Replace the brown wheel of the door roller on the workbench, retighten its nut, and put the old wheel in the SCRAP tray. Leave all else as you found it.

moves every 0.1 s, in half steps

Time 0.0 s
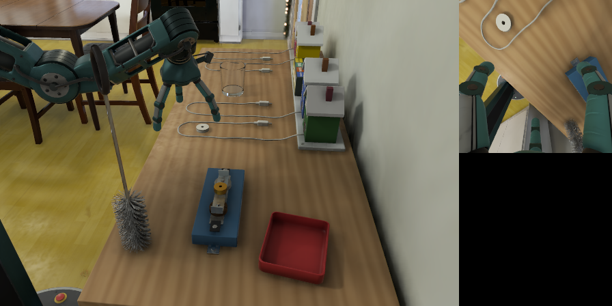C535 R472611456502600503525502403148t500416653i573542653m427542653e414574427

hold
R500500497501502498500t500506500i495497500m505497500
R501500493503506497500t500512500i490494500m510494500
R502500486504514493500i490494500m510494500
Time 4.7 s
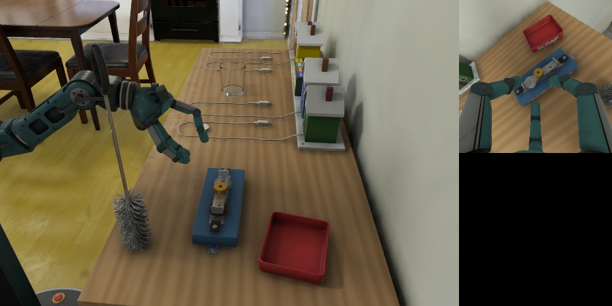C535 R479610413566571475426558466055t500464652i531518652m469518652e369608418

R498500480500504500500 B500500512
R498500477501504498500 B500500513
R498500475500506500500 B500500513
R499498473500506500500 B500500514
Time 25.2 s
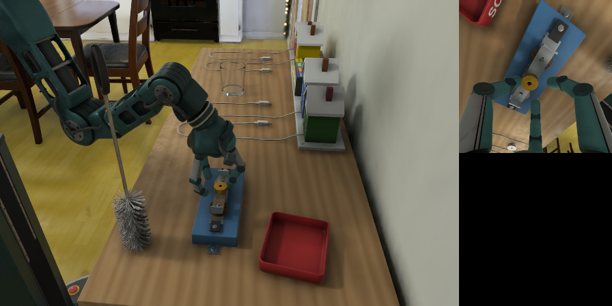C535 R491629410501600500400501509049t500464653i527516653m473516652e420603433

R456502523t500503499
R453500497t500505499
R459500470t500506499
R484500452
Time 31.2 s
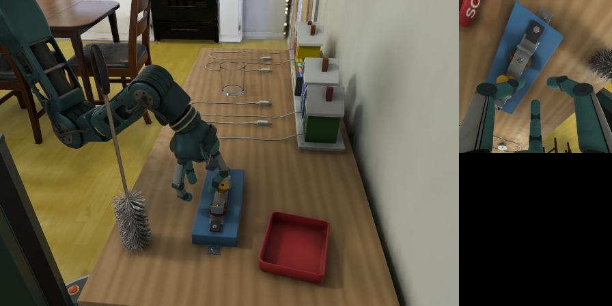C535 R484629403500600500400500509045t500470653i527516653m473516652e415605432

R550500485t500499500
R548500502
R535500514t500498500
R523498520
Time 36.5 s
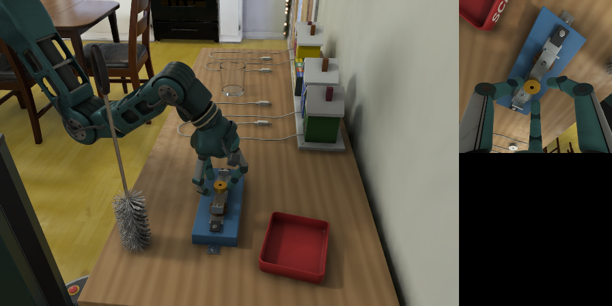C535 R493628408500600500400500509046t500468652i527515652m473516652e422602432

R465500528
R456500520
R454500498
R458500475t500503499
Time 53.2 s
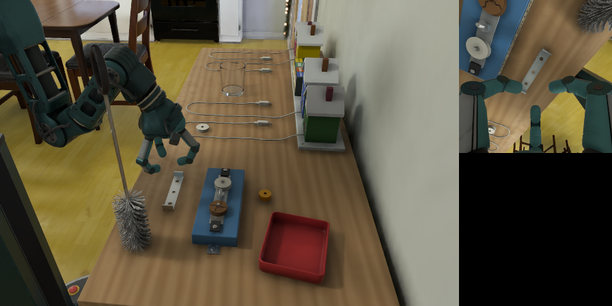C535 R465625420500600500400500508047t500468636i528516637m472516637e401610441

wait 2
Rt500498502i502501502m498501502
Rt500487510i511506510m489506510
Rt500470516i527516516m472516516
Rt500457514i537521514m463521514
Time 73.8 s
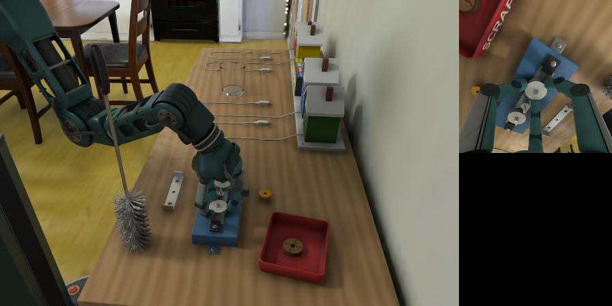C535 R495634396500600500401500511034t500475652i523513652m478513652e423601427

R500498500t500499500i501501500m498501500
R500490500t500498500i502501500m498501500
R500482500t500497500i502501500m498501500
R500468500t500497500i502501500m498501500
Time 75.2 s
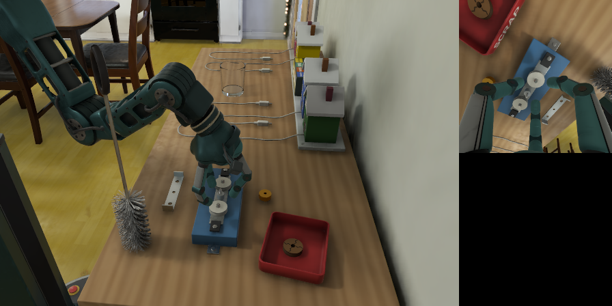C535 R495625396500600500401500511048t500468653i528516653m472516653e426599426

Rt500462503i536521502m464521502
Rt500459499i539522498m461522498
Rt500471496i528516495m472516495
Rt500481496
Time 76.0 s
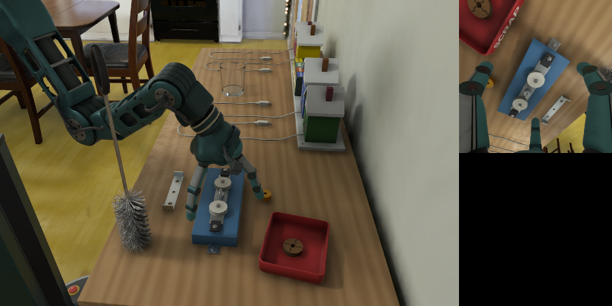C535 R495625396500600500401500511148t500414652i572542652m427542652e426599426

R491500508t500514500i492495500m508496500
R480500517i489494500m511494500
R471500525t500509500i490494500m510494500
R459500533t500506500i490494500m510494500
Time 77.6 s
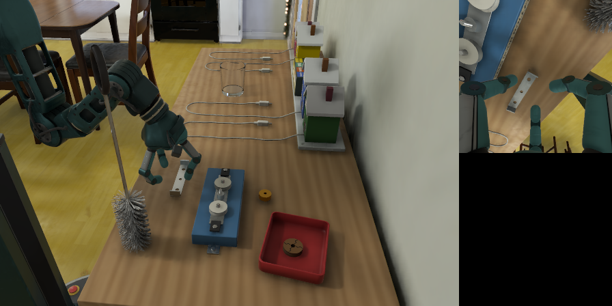C535 R465633420500600500400500509055t500459648i529517638m471517639e396610442

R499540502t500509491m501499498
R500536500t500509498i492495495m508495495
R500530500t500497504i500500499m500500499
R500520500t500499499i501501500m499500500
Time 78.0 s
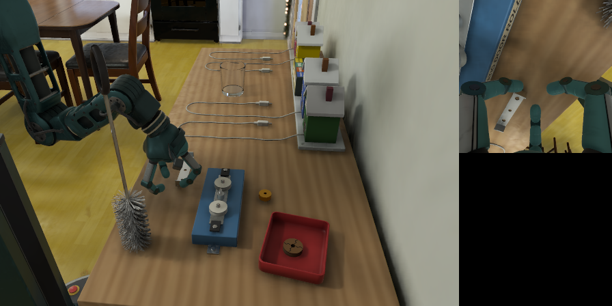C535 R465640420500600500400500509041t500468642i524514634m476514635e393611444

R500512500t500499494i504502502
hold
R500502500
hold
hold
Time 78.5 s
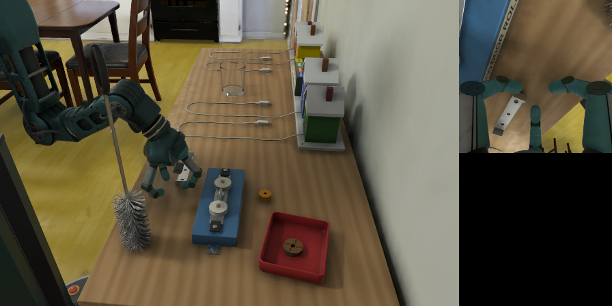C535 R465642420500600500400500509047t500468636i527516636m473516636e392611444

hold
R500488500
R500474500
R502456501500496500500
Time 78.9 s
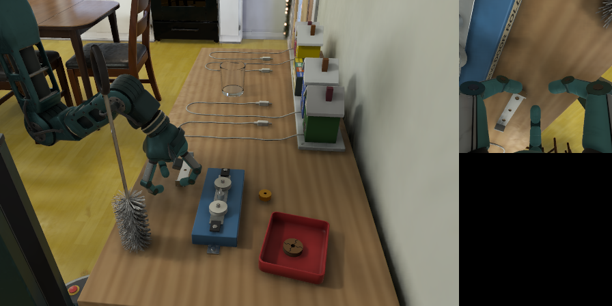C535 R465639420500600500400500509047t500468636i527516636m473516636e393611444

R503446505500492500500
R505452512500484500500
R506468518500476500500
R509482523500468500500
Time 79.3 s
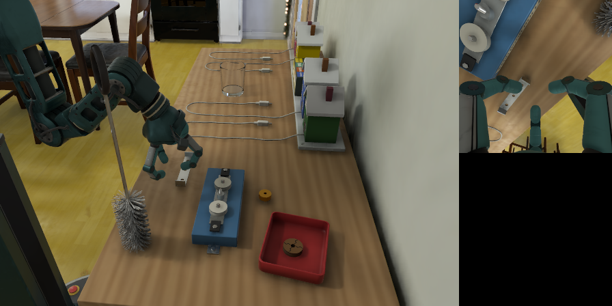C535 R466630423500600500400500495047t500468636i527516636m473516636e398610442

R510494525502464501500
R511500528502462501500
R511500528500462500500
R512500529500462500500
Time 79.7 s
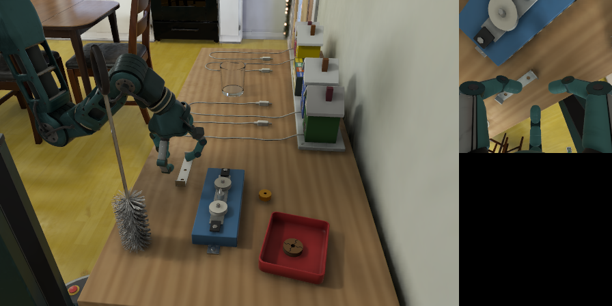C535 R469629429500600500405500468047t500468636i527516636m473516636e401610441

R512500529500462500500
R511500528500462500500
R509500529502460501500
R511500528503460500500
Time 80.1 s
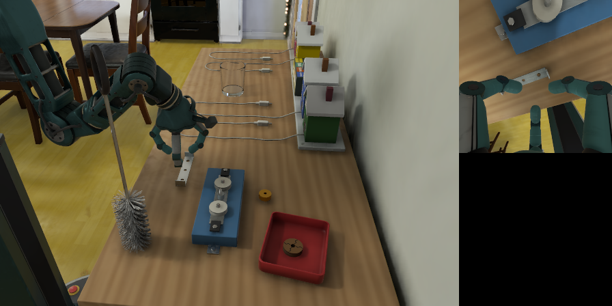C535 R471629435500600500419499442047t500468636i527516636m473516636e404609441

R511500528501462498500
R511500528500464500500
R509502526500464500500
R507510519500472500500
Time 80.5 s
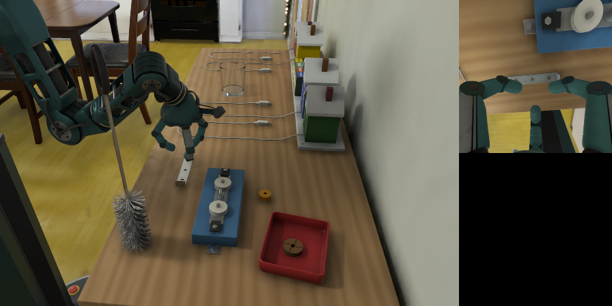C535 R473630440500600500437500423047t500468636i527516636m473516636e408608441

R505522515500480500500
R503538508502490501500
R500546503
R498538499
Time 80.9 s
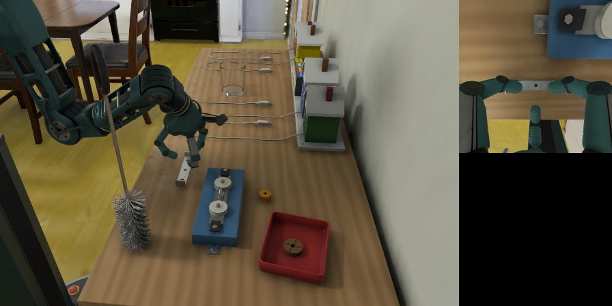C535 R473638442499600500442500419047t500468636i527516636m473516636e406609442

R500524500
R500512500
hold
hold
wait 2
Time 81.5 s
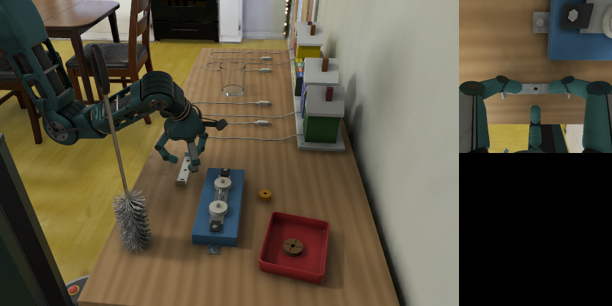C535 R473640442500600500442500419047t500468636i527516636m473516636e405609442

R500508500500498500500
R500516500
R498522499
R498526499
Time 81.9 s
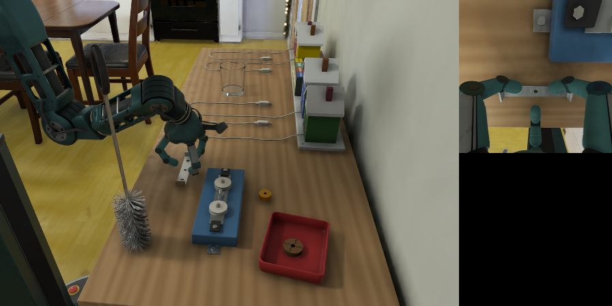C535 R473643442500600500442500418047t500468636i527516636m473516636e404609442

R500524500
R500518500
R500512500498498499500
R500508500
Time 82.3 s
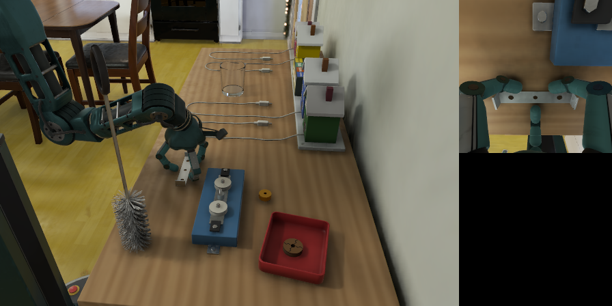C535 R473647441500600500443500418047t500468636i527516636m473516636e403609442

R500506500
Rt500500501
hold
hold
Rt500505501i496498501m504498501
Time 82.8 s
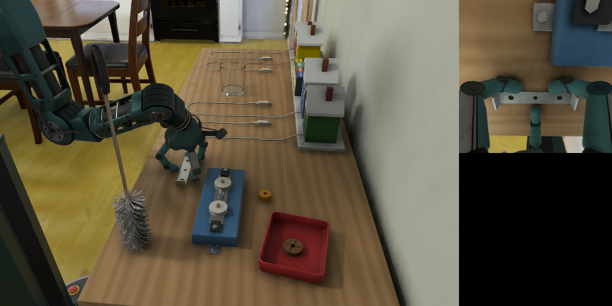C535 R473647442500600500443500418047t500468636i527516636m473516636e402609442

Rt500511501i491495501m509495501
Ri490494501m510494501
Rt500500499i499500500m501500500
Rt500500499i498499498m502499498
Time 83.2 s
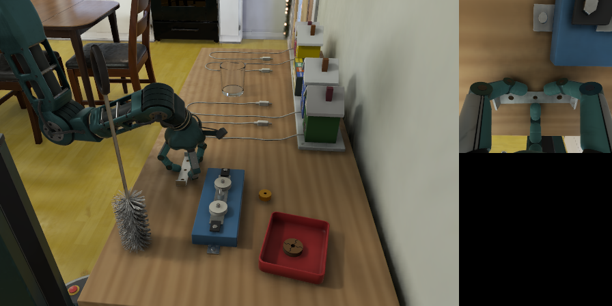C535 R473647441501600500443500418033t500475636i521512636m478513636e402609442

Rt500501498i498499497m503498497
Ri497498498
hold
R498500499
R498494499
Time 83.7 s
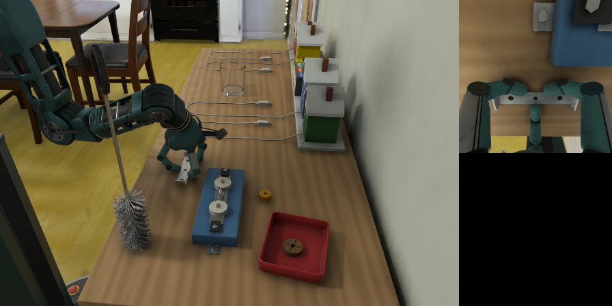C535 R473647441500600500443500418032t500476635i520512635m478513635e402609442

R500486500
R502476501t500502499m504498498
R500464500m505497498
R500450500
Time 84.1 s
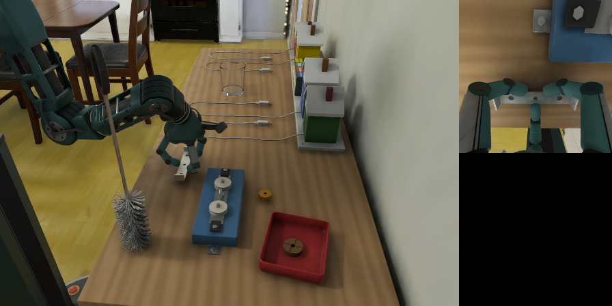C535 R473641441500600499443500418031t500477635i520511635m478513636e404609442

R503440497
R507438492
R513446479
R523460467
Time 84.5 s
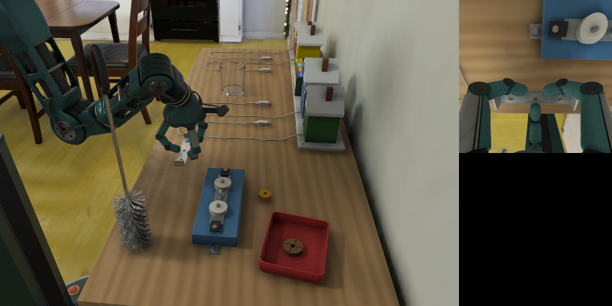C535 R475629438500600499443500418031t500477635i520511635m478513636e410607440

R533476452500502500500
R545490436
R554498422
R559500413
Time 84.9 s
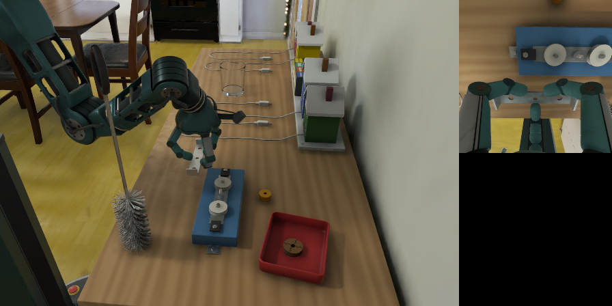C535 R485627424500600500442500418031t500477635i520511635m478513636e421603433

R557500415500502500500
R554498422
R545500436
R532502454
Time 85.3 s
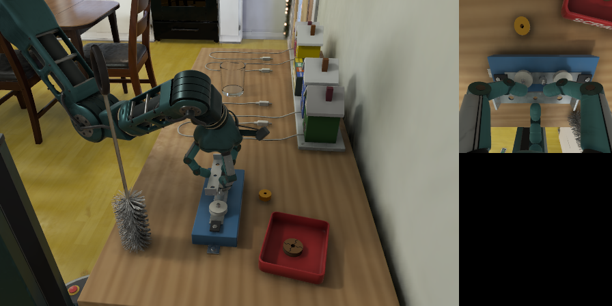C535 R495627409500600500441500419031t500477635i520511635m478513636e431595424

R519508472
R509516487
R502520494
R501514498
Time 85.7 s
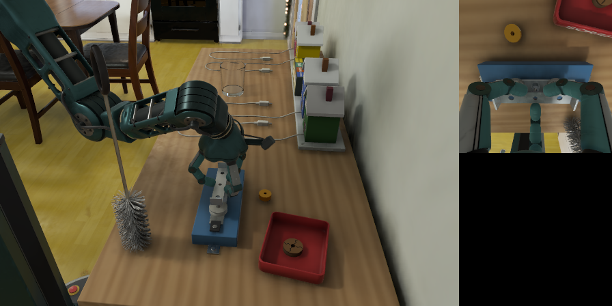C535 R497630406500600500441500419031t500477635i520511635m478513636e432594422

R500506500
hold
hold
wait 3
R500504500
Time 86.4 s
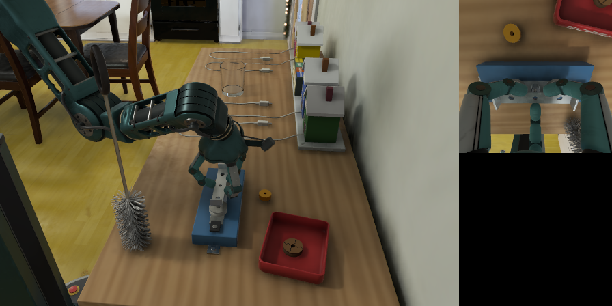C535 R497631406500600500441500419031t500477635i520511635m478513636e432594422

R500508500
R499510502
R500510500
R500510500
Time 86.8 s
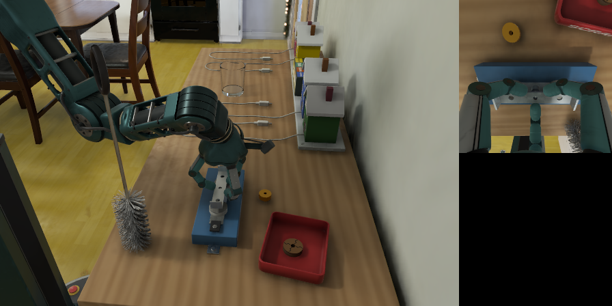C535 R497633406500600500441500419031t500477635i520511635m478513636e432594422

R500510500
R497510500
R500510500
R500508500
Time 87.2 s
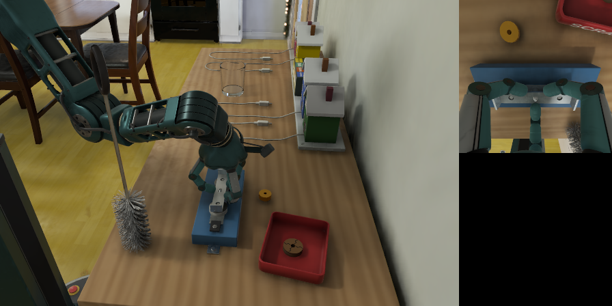C535 R497635406500600500441500419031t500477635i520511635m478513636e431595422

R500506500t500501500m504498498
R500504500501498498500
hold
R500502500500500500500
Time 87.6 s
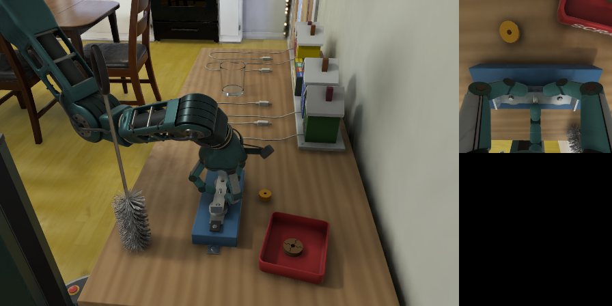C535 R497636406501600500442500419031t500477635i520511635m478513636e431595422

Rm505497498
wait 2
Rm504498498
R500500500t500497500i502501500m500500499
Rt500492502i506504502m496502501
R500498500t500491502i508505502m494503501
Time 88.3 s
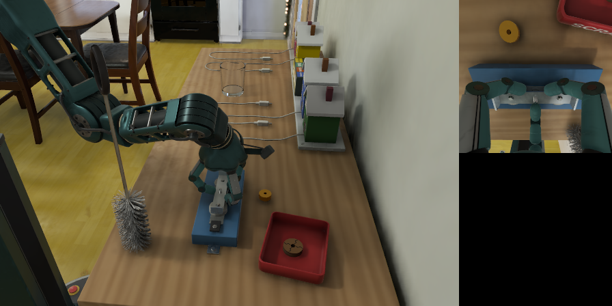C535 R497636406500600500442500419037t500472636i523513636m477513636e431595422

R500490500t500494501
R500478500
R500462500
R500452500
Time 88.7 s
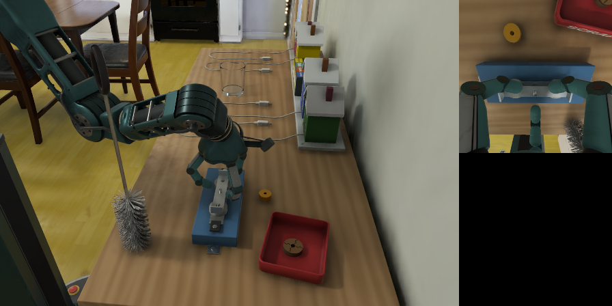C535 R497630406501600500442500419047t500468637i528516637m472516637e432594422

R500458500
R500470500
R500486500
hold
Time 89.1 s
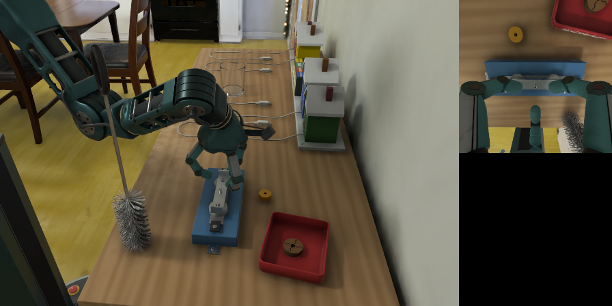C535 R497625406500600500442500419047t500468637i528516637m472516637e433593421

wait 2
Rt500494506i505503506m495503506
Rt500483512i519511514m481511514
Rt500463516i530518516m469518516
Rt500459511i535520511m464521511
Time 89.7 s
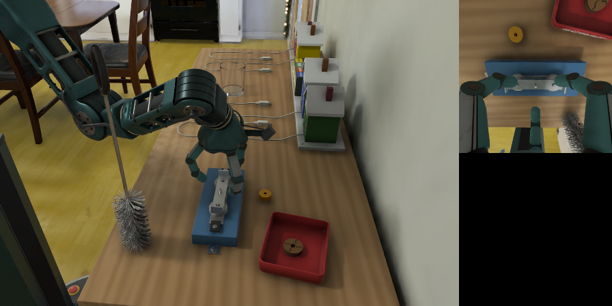C535 R497625406500600500442500419083t500451649i544525650m456525650e433593421

Rt500466504
Rt500480499i517510499m483510499
hold
hold
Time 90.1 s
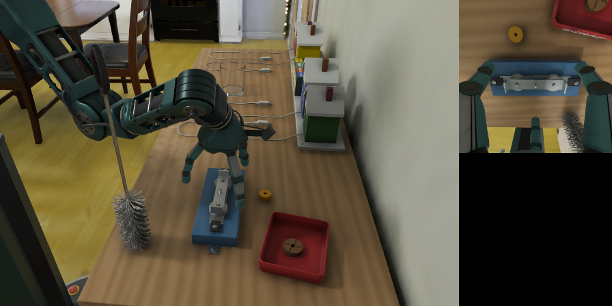C535 R497625406500600500442500419148t500416653i571541653m428541653e433593421

hold
R503498503500502500500t500505500i499499500m501499500
R507498504500506500500t500514500i494496500m507496500
R519498506500514500500i490494500m510494500
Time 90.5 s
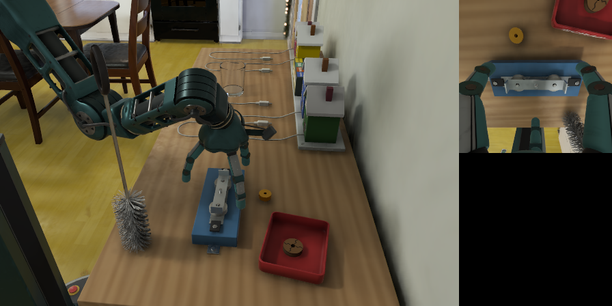C535 R498624406500600500440500420145t500421653i570541653m429541653e434592421

R526498509500520500500t500510500i491495500m509495500
R538498514500526500500t500506500i491495500m509495500
R545500515500532500500t500505500i491495500m509495500
R548500518500536500500t500504500i491495500m509495500
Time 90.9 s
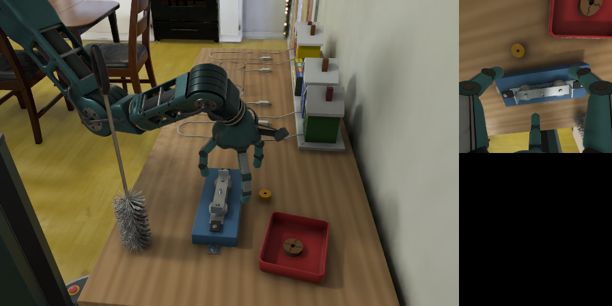C535 R505624409500600500426500432119t500433653i559534653m441534653e437591423

R548500518500536500500t500505500i491495500m509495500
R547500516498536499500t500506500i491495500m509495500
R545500515498534499500t500507500i491495500m509495500
R539502515498530499500t500508500i490495500m510495500
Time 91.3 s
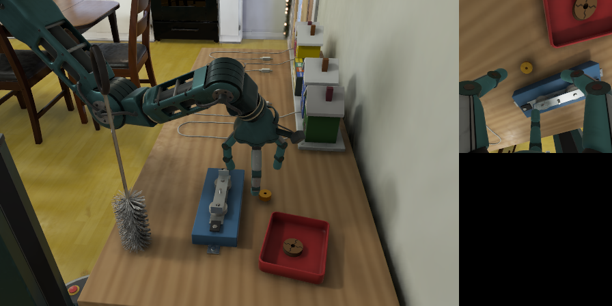C535 R515625412499600500411500453098t500439653i548528653m452528653e441588426

R535506512500524497500t500508500i490494500m510494500
R522520508501516498500t500508500i490494500m510494500
R515532505500510500500t500508500i490494500m510494500
R506542502t500508500i489494500m511494500
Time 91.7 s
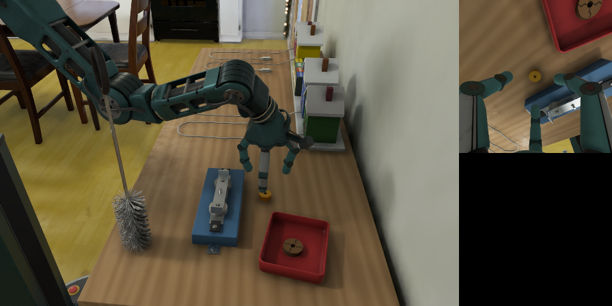C535 R521628414500600500406500466074t500449653i537521653m463521653e444587428

R502544501498502499500t500512500i490494500m510494500
R499536502t500512500i495497500m505497500
R500522500t500512500i497498500m504498500
R500508500t500504499i494497498m506497498
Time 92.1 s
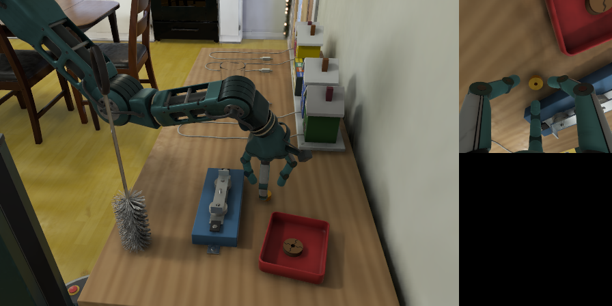C535 R521636414500600500406500467052t500462653i528516653m471517653e442588429

Rt500513496i481489492m519489492
Rt500504500i500500499m500500499
Rt500511497i491495496m509495496
Rt500498502i510506504m490506504
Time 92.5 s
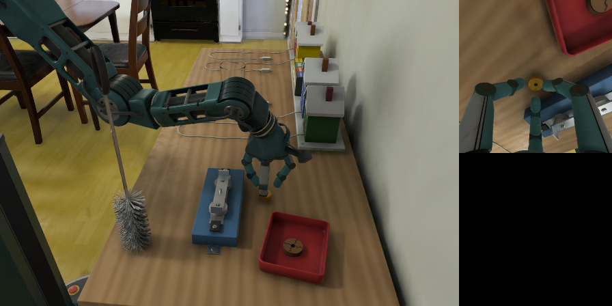C535 R521636414500600500406500467034t500471651i520512650m480512650e442588429

hold
hold
R498506499t500499501i502501501m498501501
R498514499t500501500
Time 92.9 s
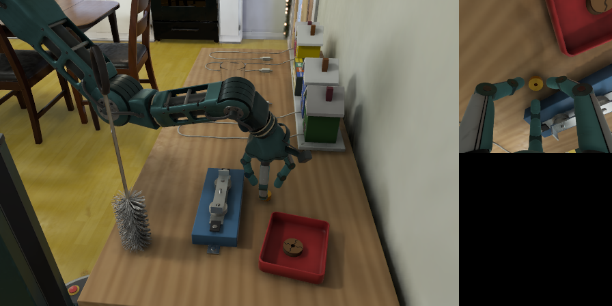C535 R521636414500600500406500467045t500469653i526515653m473515653e442588429

R498520499
R500522500
R500518500
R500512500
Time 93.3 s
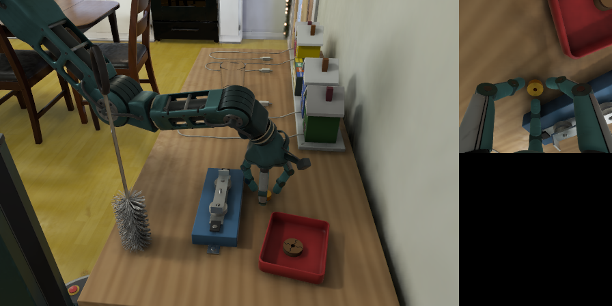C535 R521640414500600500406500467042t500470652i525515652m475515652e442589429

hold
hold
hold
Rt500506500i495497500m505497500
Rt500511500i491495500m509495500
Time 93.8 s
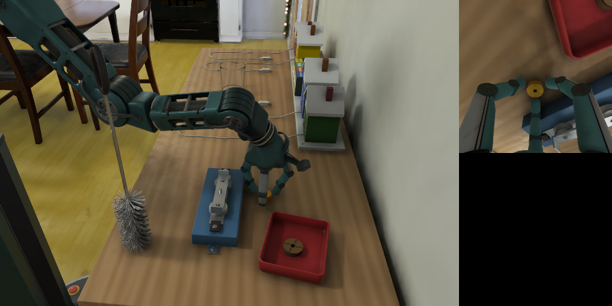C535 R521641414500600500406500467038t500473652i524514653m476514653e442589429

Rt500503499i496497499m504497499
Rt500501500i499499500m501499500
Rt500503500i497498500m503498500
Rt500506499i495497498m505497498
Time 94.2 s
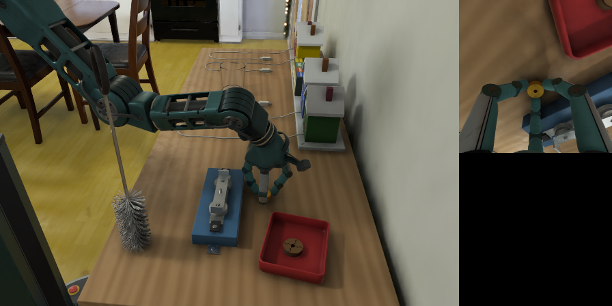C535 R521641414500600500406500467027t500478652i519511652m481511652e442589429

Rt500501500i499499500m501499500
Rt500501499i498499499m502499499
Rt500505498i493496497m506496497
Rt500510496i488493494m512493494
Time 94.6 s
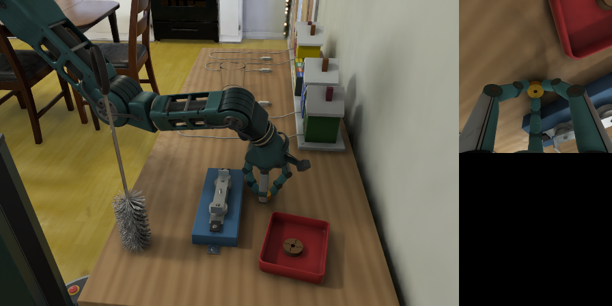C535 R521641414500600500406500467024t500479652i518510652m482510652e442589429

R500494500t500511496i486492494m513492494
R500484500
R500466500i488493494
R497446500
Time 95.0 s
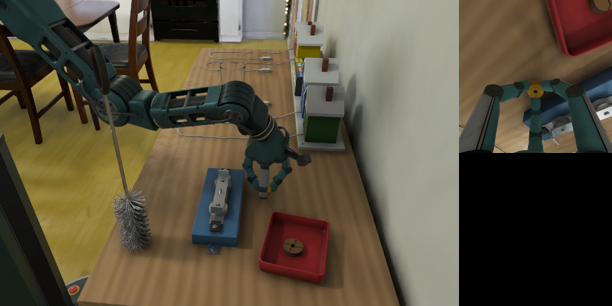C535 R521636414500600500406500467023t500480652i517510652m483510652e442589428

R490436497500498500500
R477434493502496501500
R461444487502492501500
R443458483500488500500
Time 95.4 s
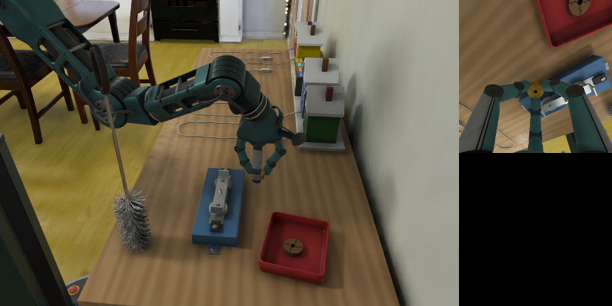C535 R515624412501600500407500463023t500480652i517510652m483510652e441589427

R429476479500484500500
R420490476500484503500
R425500477500484503500
R441502483502488501500
